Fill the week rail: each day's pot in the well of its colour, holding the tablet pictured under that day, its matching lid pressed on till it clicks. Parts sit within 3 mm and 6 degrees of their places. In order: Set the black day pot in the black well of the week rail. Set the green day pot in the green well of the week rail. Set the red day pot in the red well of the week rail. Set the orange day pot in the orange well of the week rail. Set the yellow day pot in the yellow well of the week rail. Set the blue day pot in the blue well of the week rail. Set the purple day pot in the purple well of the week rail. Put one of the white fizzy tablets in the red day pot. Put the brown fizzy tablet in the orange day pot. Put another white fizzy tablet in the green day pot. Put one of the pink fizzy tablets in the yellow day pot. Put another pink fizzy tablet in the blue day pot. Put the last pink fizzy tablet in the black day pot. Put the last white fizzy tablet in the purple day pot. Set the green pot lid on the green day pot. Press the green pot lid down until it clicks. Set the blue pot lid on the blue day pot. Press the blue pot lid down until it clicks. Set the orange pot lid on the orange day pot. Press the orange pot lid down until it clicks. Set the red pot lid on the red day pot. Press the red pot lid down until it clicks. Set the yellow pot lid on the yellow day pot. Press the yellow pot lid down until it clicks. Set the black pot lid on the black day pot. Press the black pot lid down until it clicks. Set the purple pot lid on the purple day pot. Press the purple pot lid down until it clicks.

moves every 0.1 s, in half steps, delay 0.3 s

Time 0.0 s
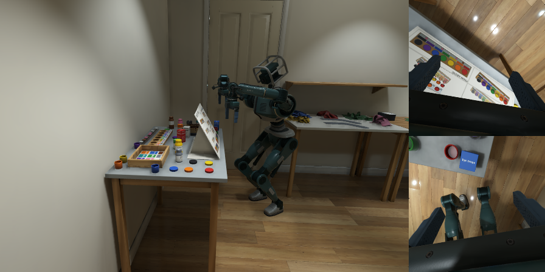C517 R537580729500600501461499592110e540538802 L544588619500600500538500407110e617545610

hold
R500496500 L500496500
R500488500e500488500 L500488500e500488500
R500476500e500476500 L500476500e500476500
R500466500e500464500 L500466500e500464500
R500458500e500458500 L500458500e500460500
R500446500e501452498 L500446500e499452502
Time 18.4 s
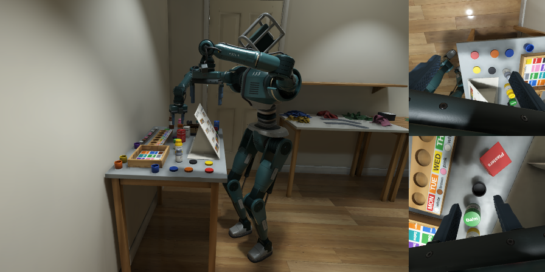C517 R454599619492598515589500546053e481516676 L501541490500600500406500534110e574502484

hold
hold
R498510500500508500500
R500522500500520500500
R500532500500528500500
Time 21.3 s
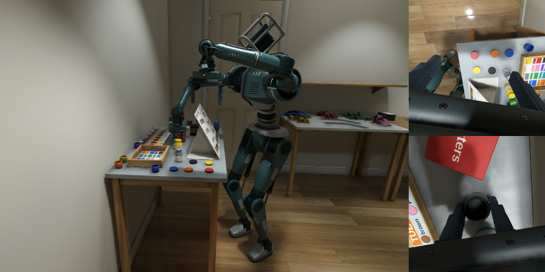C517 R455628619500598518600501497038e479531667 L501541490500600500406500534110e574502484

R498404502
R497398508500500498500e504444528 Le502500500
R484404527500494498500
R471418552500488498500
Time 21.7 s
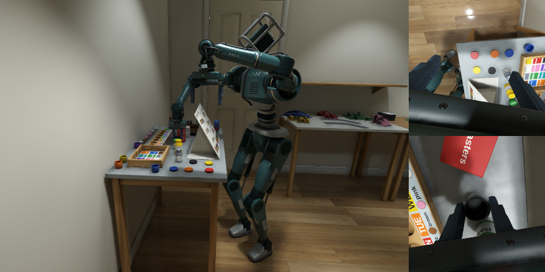C517 R455617619499598517600501497038e480525671 L501541490500600500406500534110e574502484

R457440575500484500500
R450460587500482500500
R446482593502482500500
R444500595502482500500
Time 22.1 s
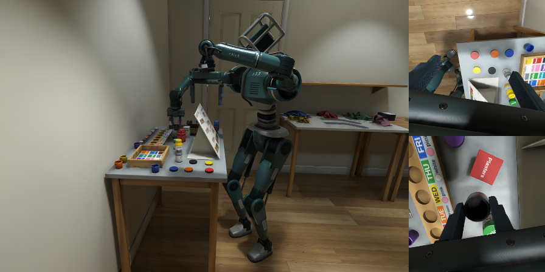C517 R450599629499599517600500504038e483517681 L501541490500600500406500534110e574502484

R444516595502480502500e518506537
R444526591500478502500e512510527
R444532591500476502500
R446538593500478500500
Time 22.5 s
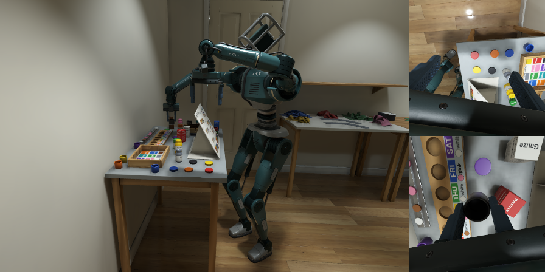C517 R438598648497598517598500517038e487517691 L501541490500600500406500534110e574502484

R448540589500480500500 L500500500
R448540587500480502500
R448540587502478502500
R448542585502478502500
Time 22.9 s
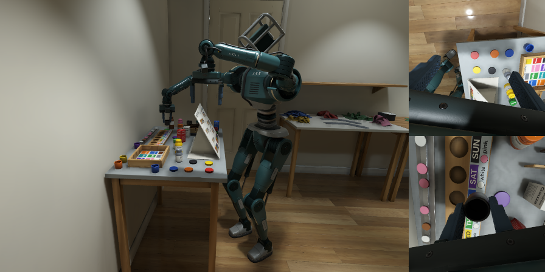C517 R427606667495599516595500532038e489522695 L501541490500600500406500534110e574502484

R460540568500484502500
R473536546500490502500
R487526521
R494516506
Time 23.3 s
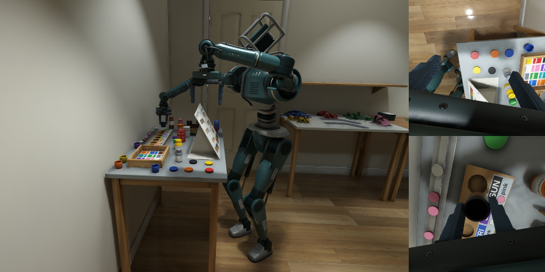C517 R417614684492599515589500545038e488528693 L501541490500600500406500534110e574502484

hold
hold
hold
R500500500
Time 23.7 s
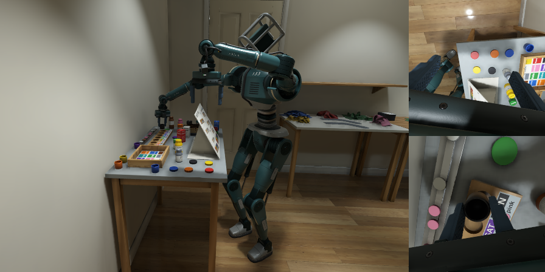C517 R416618687491598515588500547038e487532691 L501541490500600500406500534110e574502484

hold
R508504499
R514508499
R512510501
R504512502
R500518500
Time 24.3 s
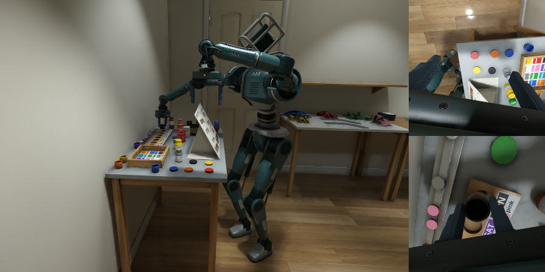C517 R417619687491598515588500547038e488531692 L501541490500600500406500534110e574502484

R500522498
R500522500
R500520500
R500514500
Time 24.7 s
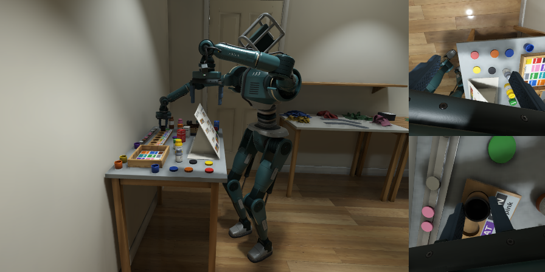C517 R418623687492598515588500547038e487533691 L501541490500600500406500534110e574502484

R500510500
hold
hold
hold
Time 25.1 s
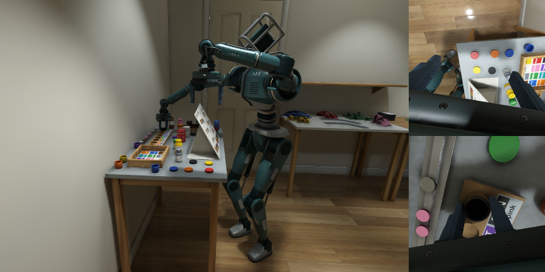C517 R418625687491598515588500547038e487535690 L501541490500600500406500534110e574502484

R500504500500500500512
hold
hold
hold
R506482500
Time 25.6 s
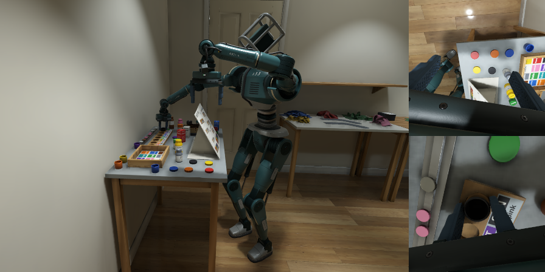C517 R418626687491598515588500547050e487535689 L501541490500600500406500534110e574502484

R514452499e512458533
R536430498498498498503
R567428494494494496500
R589434494492492494500
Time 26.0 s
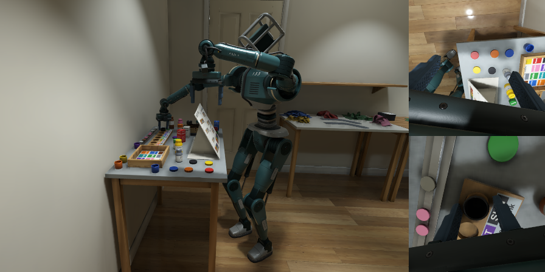C517 R419622687491598515588501547050e488532693 L501541490500600500406500534110e574502484

R599438492490492493500
R601442490490494493500
R599444490490494493500
R599446492490492493500
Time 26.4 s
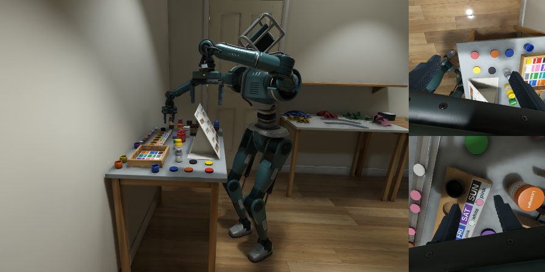C517 R435608686494599510586500551053e500523710 L501541490500600500406500534110e574502484

R603448493492492494500
R603452493492492494500
R605454491493492492500
R609458491491492491500e584526531
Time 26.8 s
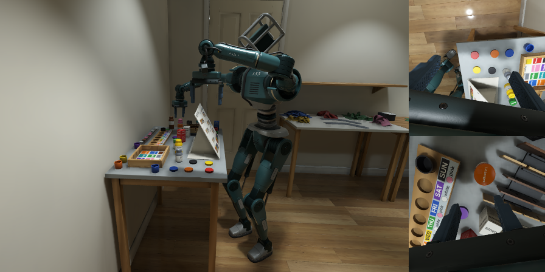C517 R456596684496600504583501555053e518524723 L501541490500600500406500534110e574502484

R609464491491492491500e585530525
R611472493491492491500e589534520
R613476493493492492500e589532514
R611496491493492492500
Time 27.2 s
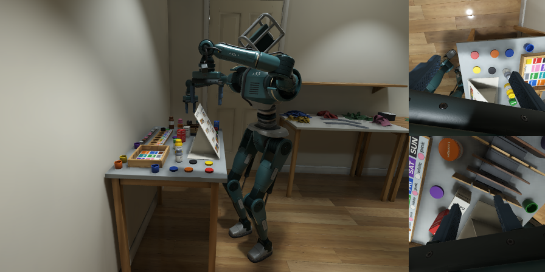C517 R478587682501600498580501560053e536529730 L501541490500600500406500534110e574502484

R607524491493492492500
R595554494493492492500
R580576495494494494500e572504497
R568590496494496496500e557506492
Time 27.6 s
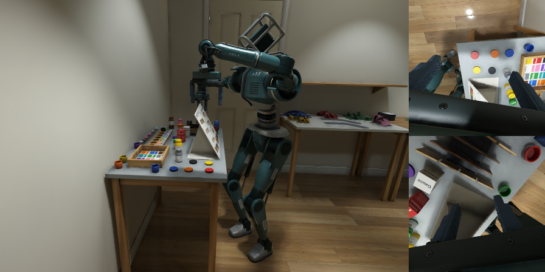C517 R500587680506600492577501564053e555534732 L501541490500600500406500534110e574502484

R560596496494496496500e540500495
R552588495496496496500e514488499
R540576497e488472505
R526552500498498498500e478470507
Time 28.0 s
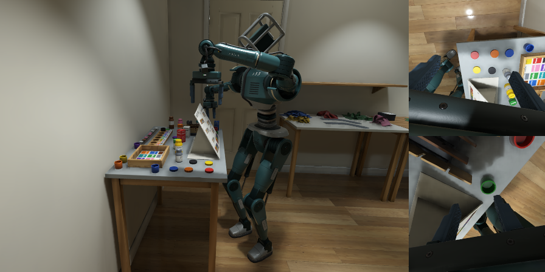C517 R515604679510599488574500567053e567535731 L501541490500600500406500534110e574502484

R512524501e482482503
hold
hold
R500500500
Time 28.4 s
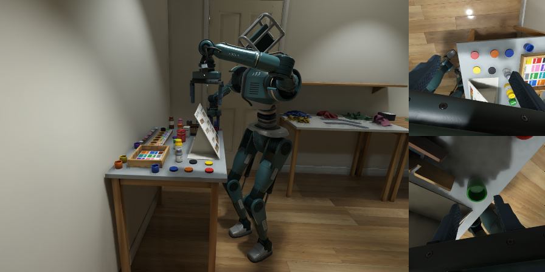C517 R522616678512598487573500568053e564530732 L501541490500600500406500534110e574502484

R500514498e486494503
R502538496e452482505
R504550496e436480504
R504548498e438482502
R502536500e446486499
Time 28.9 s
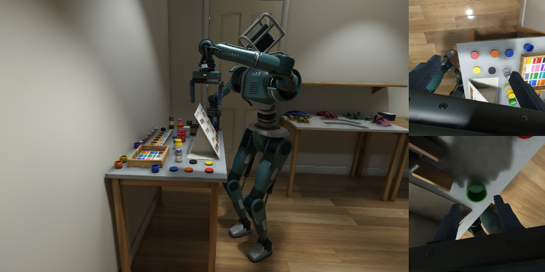C517 R522618678512598487573500568053e560528733 L501541490500600500406500534110e574502484

R500524500e460492497
R498514500500500500482e474494498
R500508500e482494499
Re484490499
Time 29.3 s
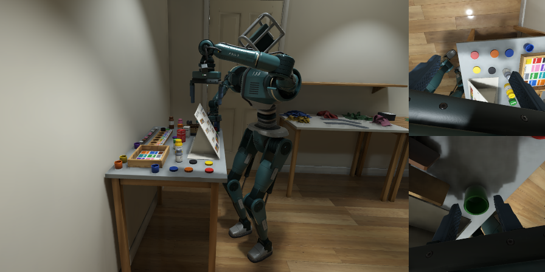C517 R522627678512598487573500568053e548526733 L501541490500600500406500534110e574502484

hold
hold
hold
R500500500500500500497
